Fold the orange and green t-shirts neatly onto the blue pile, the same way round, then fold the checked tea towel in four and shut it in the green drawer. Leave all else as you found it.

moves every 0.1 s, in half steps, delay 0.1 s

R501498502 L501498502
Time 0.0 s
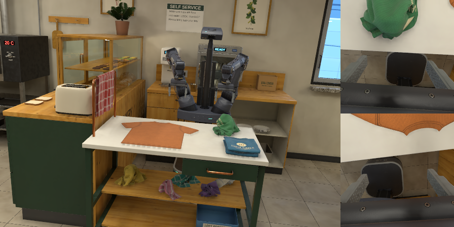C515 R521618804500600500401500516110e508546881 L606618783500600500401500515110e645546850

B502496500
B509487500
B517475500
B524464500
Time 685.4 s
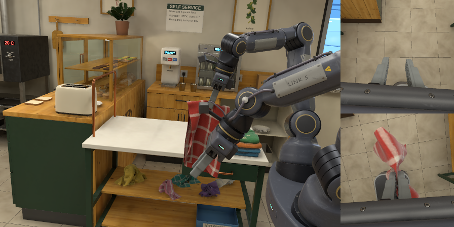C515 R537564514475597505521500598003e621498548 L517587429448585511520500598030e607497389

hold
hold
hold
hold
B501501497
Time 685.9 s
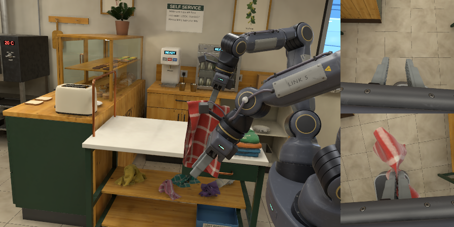C515 R537564514475597505521500598003e621498548 L517587429448585511520500598030e607497389

B503503491
B505504484
B508506477
B510508470
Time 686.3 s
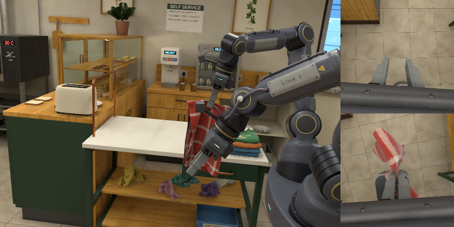C515 R537564516475597506524500597003e622498547 L515587432448585513524500597030e603497389

B512511463
B514512457
B516513453
B518514447
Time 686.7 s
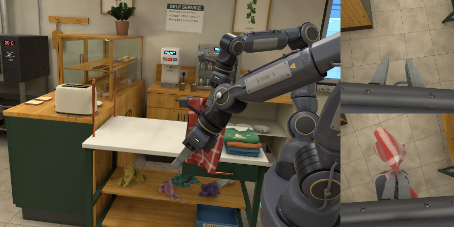C515 R538564524476597509535500594003e625498544 L505587442450585519535500594030e589497389

B520516441
B522517435
B524518432
B525519429
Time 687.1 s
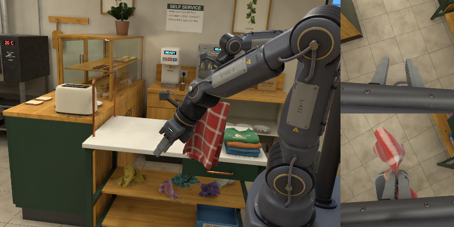C515 R540564535478597514552500585003e629498540 L493587461455585528552500586030e567497393

B526520424
B527520422
B527521421
B528521419
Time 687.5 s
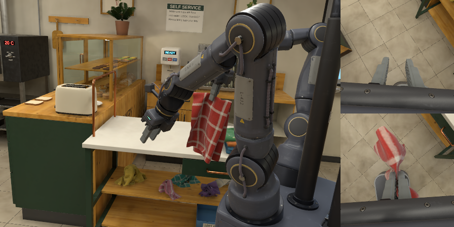C515 R546564550482597519573500569003e634498530 L481587491463585538572500569030e532497408

B529521417
B529522415
B529522417
B529522417
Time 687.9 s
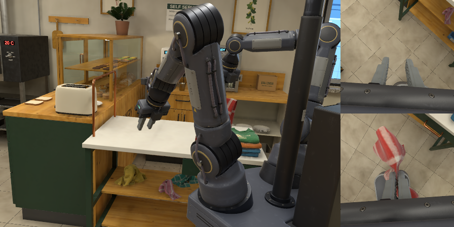C515 R555564561487597522586500551003e636498524 L478587518473585546586500551030e512497423

B528521418
B527520422
B527520422
B525520426
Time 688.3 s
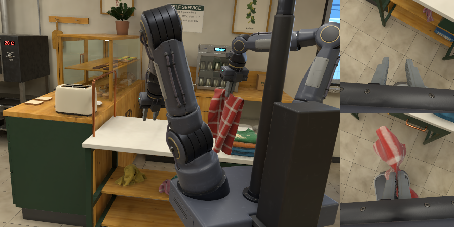C515 R567564571493597525596500528003e636498515 L482587548485585551596500529030e492497448

B524519429
B523517434
B522516437
B519516442
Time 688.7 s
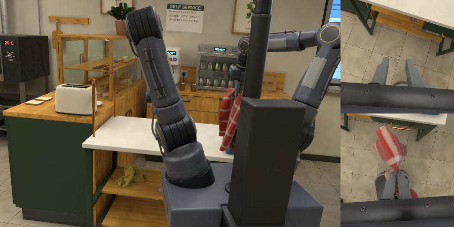C515 R580564578499597526600500505003e634498505 L492587575497585553600500506030e477497479

B517514448
B516513454
B513511461
B511509466
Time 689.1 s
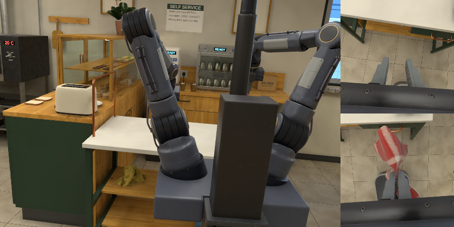C515 R589564580503597526600500491003e631498500 L502587590505585553600500491030e472497496

B509507473
B507506479
B504504487
B502502494
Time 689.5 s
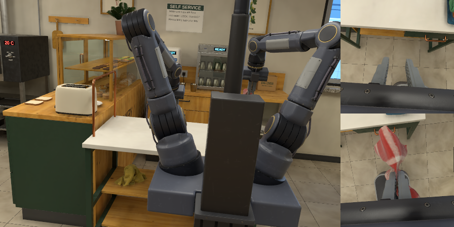C515 R593564580504597526599500485003e631498498 L506587596508585552599500485030e472497504

hold
hold
hold
hold
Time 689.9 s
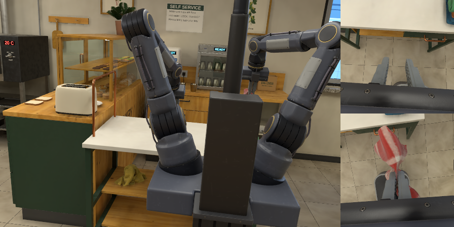C515 R593564580504597526599500484003e630498498 L507587596508585553599500484030e471497505

hold
hold
hold
hold
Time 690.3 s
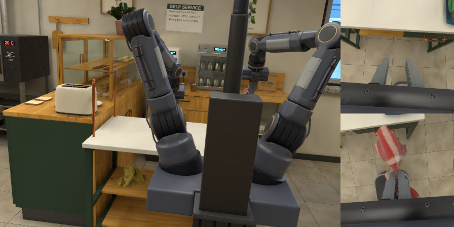C515 R593564580504597526599500484003e630498498 L507587596508585552599500484030e471497505

hold
hold
hold
hold
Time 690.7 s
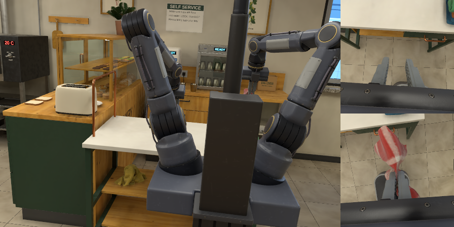C515 R593564580504597526599500484003e630498498 L507587596508585552599500484030e471497505

hold
hold
hold
hold
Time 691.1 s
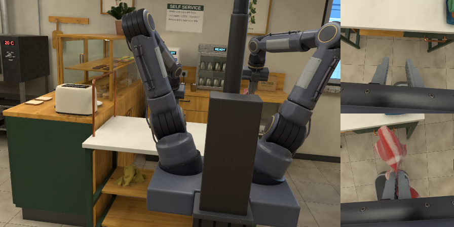C515 R593564580504597526599500484003e630498498 L507587596508585552599500484030e471497505

hold
hold
hold
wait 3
R501504498 L501504498
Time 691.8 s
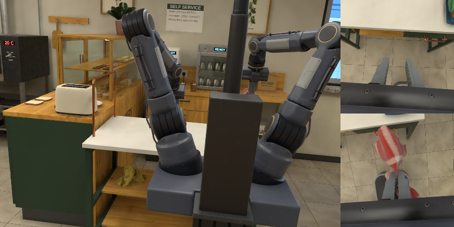C515 R593564580504597526599500484003e630498498 L507587596508585552599500484030e471497505

R501514498e500516500 L501516498e500516500
R501526498e500532500 L499528498e501532498
R499536498e500540500 L499536498e501542498
R499544498e500540500 L501542498e499540504
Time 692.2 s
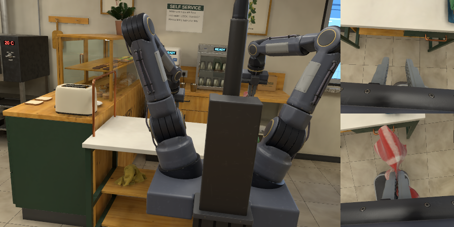C515 R593570580504597526599500484003e630503499 L507593596508585552599500485030e471502505

R501550498e499540502 L501550498e500540508
R501544498e500540500 L501546498e501540504
R501540496e500542500 L501540498e500540500
R499538496e501542498 L501538498e501542498
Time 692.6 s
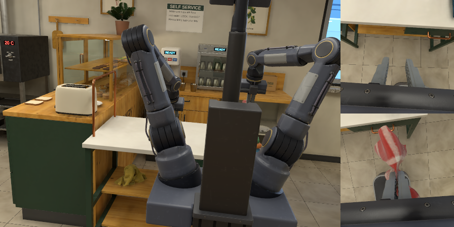C515 R593579580504597526599500484003e630510499 L507602596508585552599500484030e471509506

R501540498e500542500 L501540498e501542498
R501540498e500540500 L499540498e500540500
R501540498e500540500 L499538498e498540499
R499538498e500540500 L501536498e500540500
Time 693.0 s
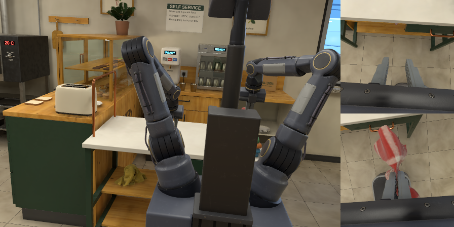C515 R593589580504597526599500484003e630519499 L507611596508585552599500485030e472518506

R499540498e500542500 L501540498e500542500
R501540498e500542500 L501540498e500542500
R501538498e501542498 L501538498e501542498
R501538496e501542498 L501540498e501542498
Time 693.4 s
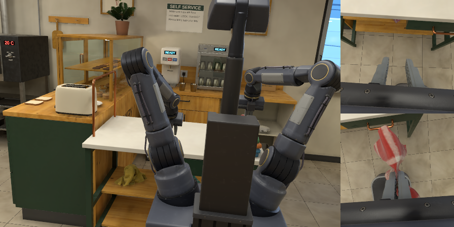C515 R593598580504597526599500484003e630528499 L507620596508585552599500484030e471527506

R501538496e501542498 L501540498e500542500
R501540498e500542500 L501542496e500542500
R499540498e500542500 L499540498e499542498
R499534498e500540500 L499534498e499542496
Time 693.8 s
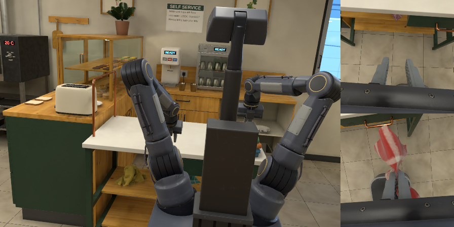C515 R593608580504597526599500484003e630540499 L507630596508585552599500484030e471539506

R501526498e499540498 L501524498e500540492
R501516498e499526498 L501516498e500528494
hold
hold
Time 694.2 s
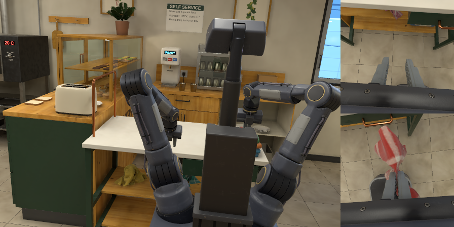C515 R593612580504597526599500484003e630545498 L507634596508585553599500484030e471545505

hold
hold
hold
hold
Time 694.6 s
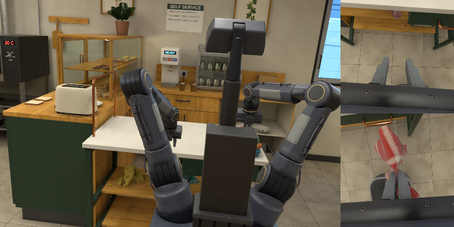C515 R593612580504597526599500484003e630545498 L507634596508585553599500485030e471544505

hold
hold
hold
hold
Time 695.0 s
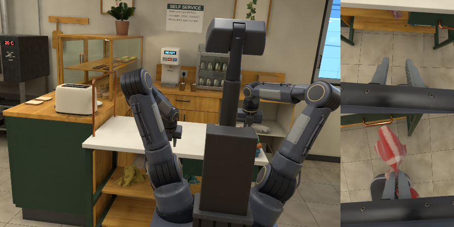C515 R593612580504597526599500484003e630545498 L507634596508585552599500484030e471544505

hold
R502498499 L504502499501502502500
R516498494 L521512508504512507500
R532496490 L541526516509522513500
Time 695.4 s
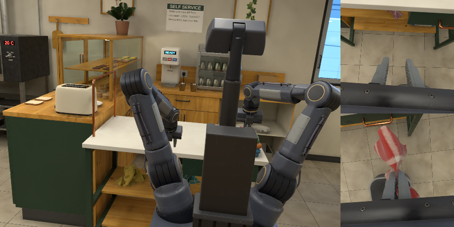C515 R593612580504597526599500484003e630545498 L507635596508584553599502483030e471544506

R541496489 L552532521510528517500
R541494489 L552530521512528518500
R539494488 L552530521512528518500
R539496488 L551532519512528518500
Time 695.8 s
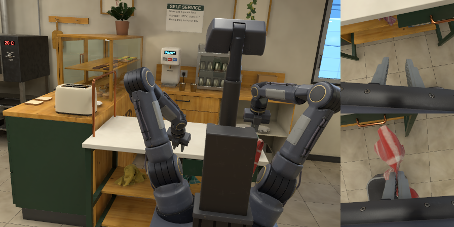C515 R602611578504597526599500484003e629545492 L519642601509581558592516464030e473545519

R539496488 L552532521512530518500
R539496488 L550530521512528518500
R539494488 L550530521512528518500
R539494488 L552532521512530518500
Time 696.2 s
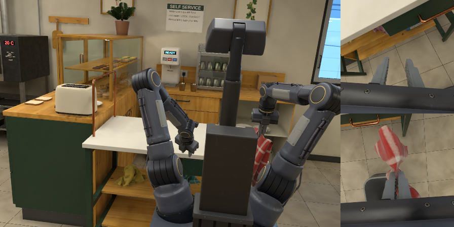C515 R611610576504597526599500484003e628544486 L530649606511578562579531447030e478548535

R538494490 L550530521510528517500
R538496490 L550530521510528515500
R541494489 L550530523512528518500
R541494489 L552532521512530518500
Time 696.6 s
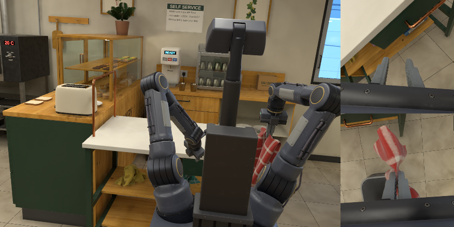C515 R620609573504597526599500484003e626544481 L543657611515574566558547434030e487554552

R539494488 L552532521512530518500
R539496488 L550532521512528518500
R539496488 L550530521512528518500
R539494488 L550532521512528518500
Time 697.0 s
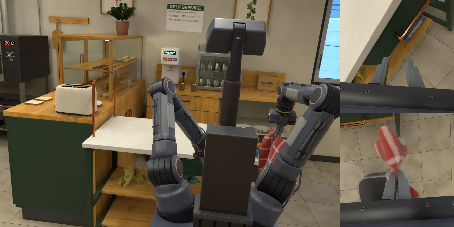C515 R628608571504597526599500484003e625544479 L553664616519571568539558428030e494560560

R538494490 L550532521510528515500
R538494490 L550532521510528515500
R537494488 L550532521512528518500
R537496488 L550530521512528518500
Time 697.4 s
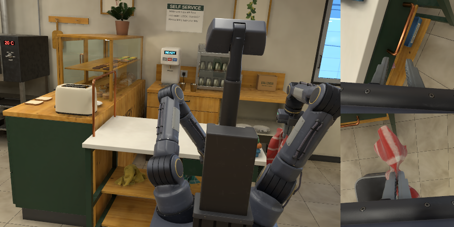C515 R637607569504597526599500484003e623544477 L564671620524568569515567428030e503567569

R539496488 L550530523510528517500
R536494490 L548528520510526515500
R521496492 L528518510507516510500
R505498497 L506504500501506502500
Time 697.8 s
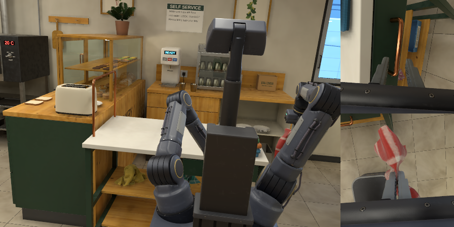C515 R645607567504597526599500484003e623544476 L575678625529567569492573432030e512575573

hold
L498498499
hold
hold
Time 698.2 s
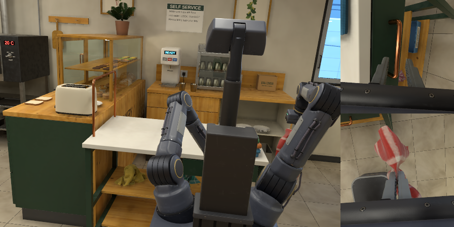C515 R645607567504597526599500484003e623544476 L575678625530567568491573432030e513575574

R496498499
R494498498
hold
hold
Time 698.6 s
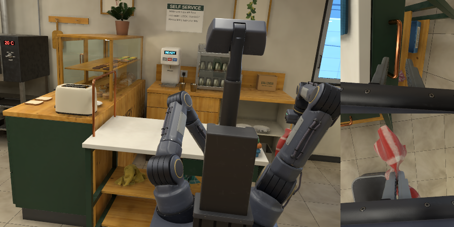C515 R644607567504597526599500484003e623544476 L575678625530567568491573432030e513575574

hold
hold
hold
hold
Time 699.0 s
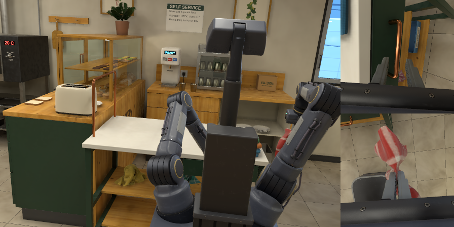C515 R644607567504597526599500484003e623544476 L575678625530567568491573432030e513575574

hold
hold
hold
hold
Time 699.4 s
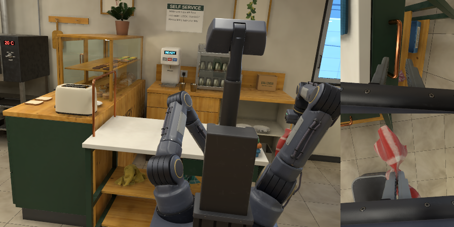C515 R644607567504597526599500484003e623544476 L575678625530567568491573432030e513575574

hold
hold
hold
hold
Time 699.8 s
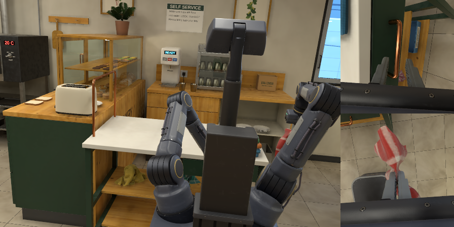C515 R644607567504597526599500484003e623544476 L575678625530567568491573432030e513575574

hold
hold
hold
hold
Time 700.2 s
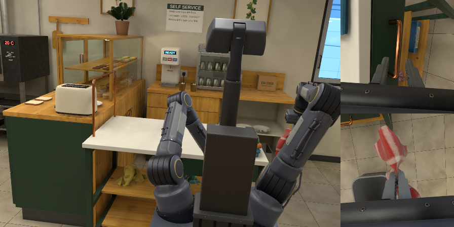C515 R644607567504597526599500484003e623544476 L575678625530567568491573432030e513575574

hold
hold
hold
hold
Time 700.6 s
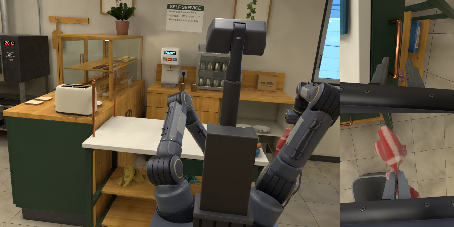C515 R644607567504597526599500484003e623544476 L575678625530567568491573432030e513575574

hold
hold
hold
hold
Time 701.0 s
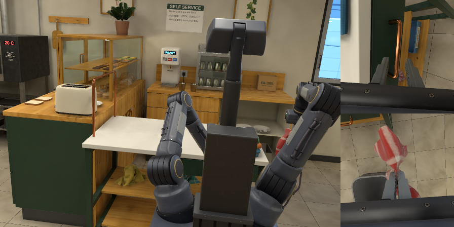C515 R644607567504597526599500484003e623544476 L575678625530567568491573432030e513575574

L504510509
L508522521
L509526526
L509524526
